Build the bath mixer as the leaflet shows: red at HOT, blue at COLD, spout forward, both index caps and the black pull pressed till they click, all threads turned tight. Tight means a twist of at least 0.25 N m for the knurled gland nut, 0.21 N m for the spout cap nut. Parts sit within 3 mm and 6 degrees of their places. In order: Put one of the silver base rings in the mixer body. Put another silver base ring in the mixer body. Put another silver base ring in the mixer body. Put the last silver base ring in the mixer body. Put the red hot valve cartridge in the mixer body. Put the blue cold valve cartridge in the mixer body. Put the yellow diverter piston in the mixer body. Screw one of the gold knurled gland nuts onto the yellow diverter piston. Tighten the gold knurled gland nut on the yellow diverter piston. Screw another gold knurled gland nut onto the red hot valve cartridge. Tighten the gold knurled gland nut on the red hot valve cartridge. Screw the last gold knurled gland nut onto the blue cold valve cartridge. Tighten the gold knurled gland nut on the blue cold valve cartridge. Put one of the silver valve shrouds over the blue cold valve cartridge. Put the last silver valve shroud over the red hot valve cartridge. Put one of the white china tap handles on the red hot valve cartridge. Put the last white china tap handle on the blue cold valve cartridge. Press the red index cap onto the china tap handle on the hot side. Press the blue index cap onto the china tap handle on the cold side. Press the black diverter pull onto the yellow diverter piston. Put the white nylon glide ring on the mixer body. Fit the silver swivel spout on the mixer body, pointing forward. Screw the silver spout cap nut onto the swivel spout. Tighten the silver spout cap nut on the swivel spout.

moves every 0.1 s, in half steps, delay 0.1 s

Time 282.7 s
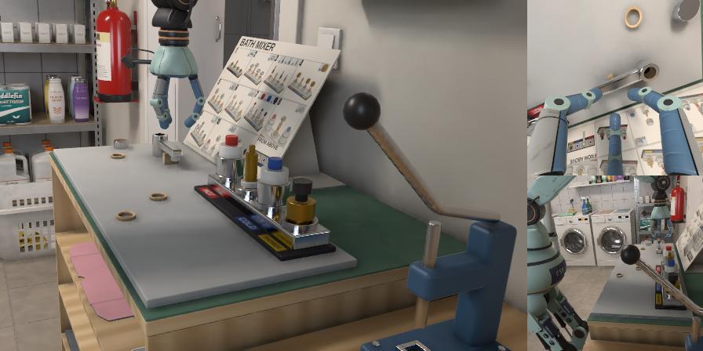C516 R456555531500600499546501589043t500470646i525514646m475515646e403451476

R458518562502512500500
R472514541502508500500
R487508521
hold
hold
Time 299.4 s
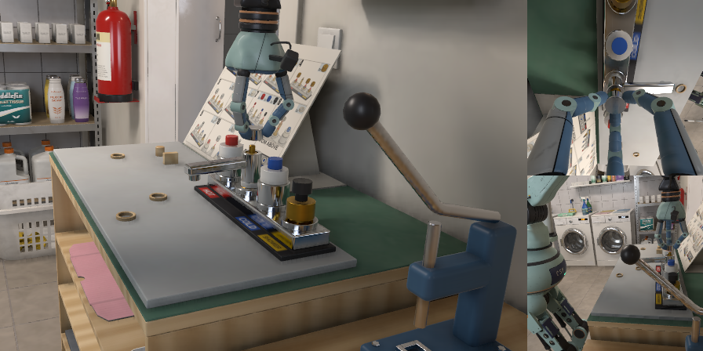C516 R499543466499600500400499498025t500479646i518510646m483510646e420451445

hold
R500502500
R500506500
R498512500
R498514502
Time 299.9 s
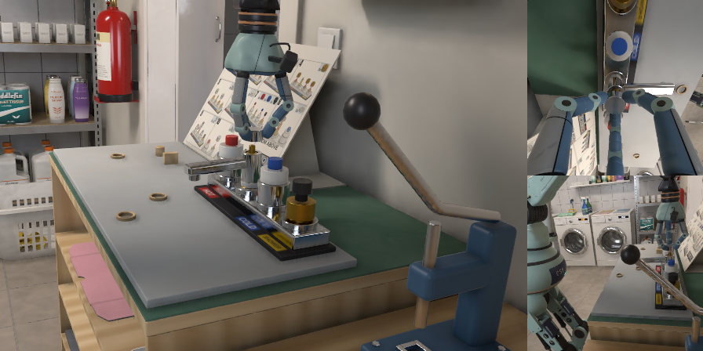C516 R499544466500600500400500498025t500479646i518510646m483510646e420451445

R500512502
R500514500
R500516500
R500510500
hold
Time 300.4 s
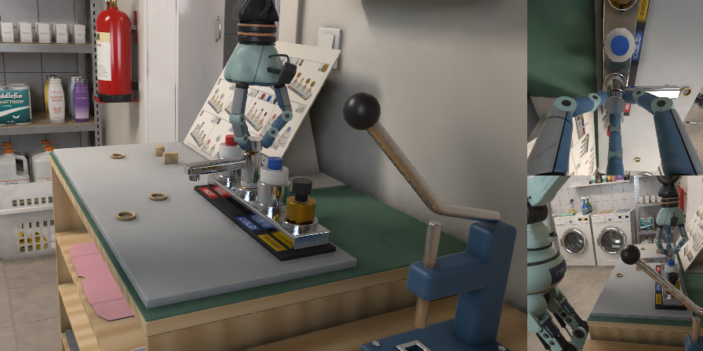C516 R498548466500600500400500498025t500479646i518510646m483510646e421452446

hold
R500500498500546500500t500517492i478487487m522488488
R500500498500592500500t500523487i471484480m528484481
R500500500500608500500t500524487i470484479m529483480
R500500500500612500500
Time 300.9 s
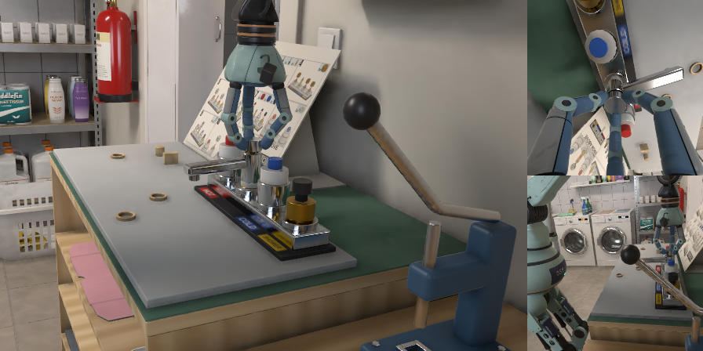C516 R498548466500600500409500541025t500480645i518510645m483510646e420452446

R500500500502612500500
R500500500502610500500
R500500500500608502500
R500500500500612502500
R500500500500612500500
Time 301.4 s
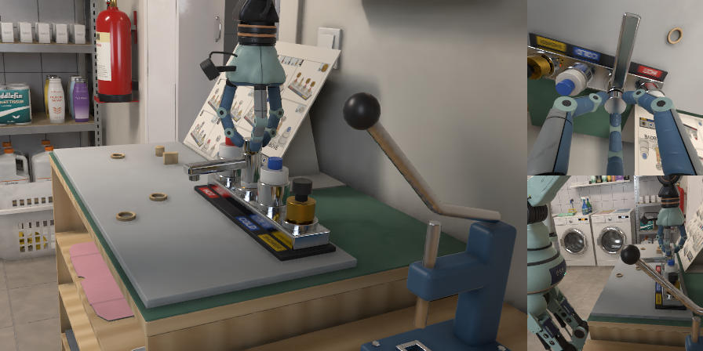C516 R498548466500600500489500599025t500480645i518510645m483511646e421452446

R500500500502610500500
R500500500502610500500
R500500500500610500500
R500500500500612500500
R500500500502612500500
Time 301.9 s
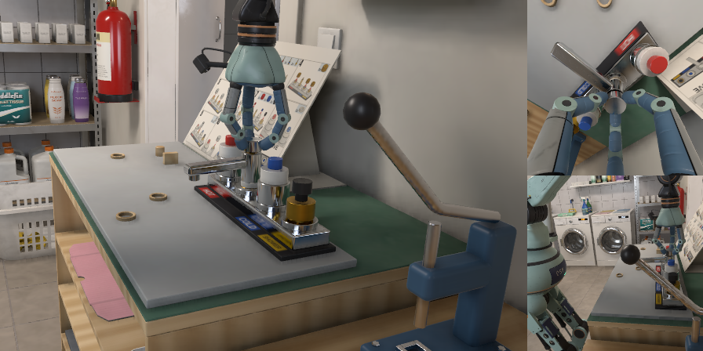C516 R498548466500600500580500559025t500480645i518510645m483511646e421452446

R500500500502612500500
R500498500500612500500
R500498500500612500500
R500500500502612500500
R500500500502610500500
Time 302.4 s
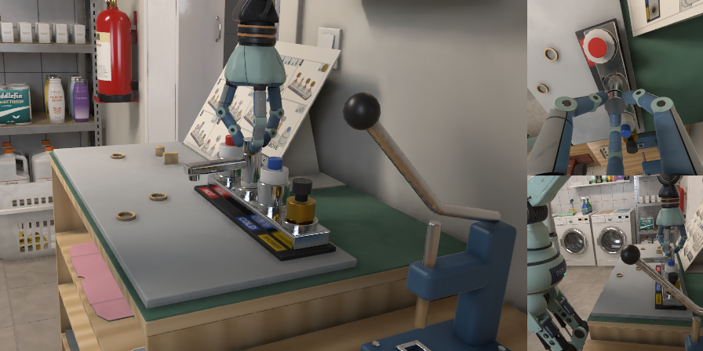C516 R498548466500600500592500460025t500480645i518510645m483511646e421452446

R500498500500612500500
R500498500500612500500
R498498500500610500500
R498498500502612500500
R500498500502612500500
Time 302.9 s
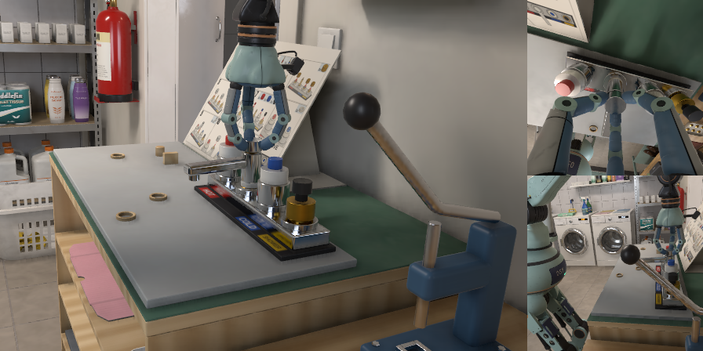C516 R498548466500600500511500401024t500480645i518510645m483511646e421452446

R498498500500610500500
R498498500500612500500
R498498500500610500500
R498498500500604500500t500518491i476487486m522486486
R498498500500564500500t500506497i491495496m508495496
